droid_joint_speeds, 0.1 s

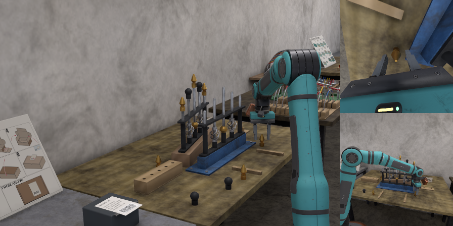R joints 45 13 100 0 66 5, 557 -499 806, 0 0 -100, 77 64 0, 48. Base. Camera -493 1232 1410, 67 -70 -23, -73 -68 -3

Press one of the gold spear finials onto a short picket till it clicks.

[-0.01, 0.01, 0.03, 0.00, -0.05, 0.01, 0.56, 0.000, 0.000, 0.00]
